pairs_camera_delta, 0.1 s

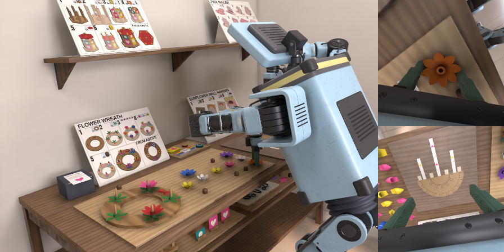R 449 -167 1749, 6 96 26, -69 23 -69, 110. L 313 163 1535, 7 97 25, -3 26 -97, 68. Base. Camera 600, -6 -96 -26

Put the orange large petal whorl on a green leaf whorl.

L: position x=-2 y=-3 z=-1 rotation rx=+0.0 ry=-0.2 rz=-0.1 grip=-12 | base forward=+0 left=+0 turn_left=+0.0
